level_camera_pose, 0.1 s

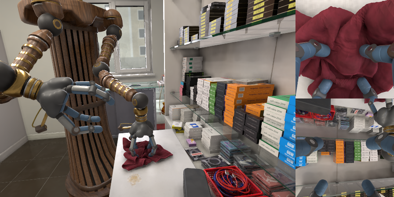R -160 159 488, 82 47 32, 5 -63 78, 109, tips 0 -65 179, 64 0 179, 0 64 179, -64 0 179. L -45 479 742, 0 100 0, -78 0 63, 79, tips 0 49 179, 49 0 179, 0 -49 179, -49 0 179. Camera 1273, -1 24 97, 100 4 0
R460540372582547532505437578109t500500500i500500500m500500500r500500500 L489620436500600500422500563079t500500500i500500500m500500500r500500500

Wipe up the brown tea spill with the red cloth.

R460540372582547532505437578110 L489621436500600500422500563079
